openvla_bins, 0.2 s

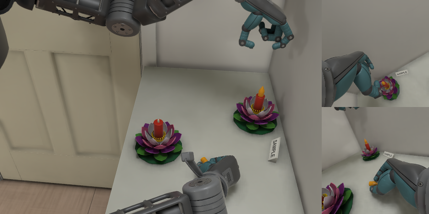R 115 140 822, -30 4 95, 92 -25 30, 9, tips 16 30 125, 15 65 125, 6 43 74, -10 40 66. L 242 -137 792, -1 80 60, -99 -7 8, 25, tips 16 -19 107, 16 -75 107, 6 -43 74, -10 -40 66. Base. Camera 647, 0 -77 -64

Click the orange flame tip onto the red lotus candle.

128 128 128 128 128 128 9 128 130 128 128 126 128 128 128 128 128 128 128 128 128 128 128 128 128 66 128 128 128 128 128 128 128 128 128 128 128 128 128 128 128
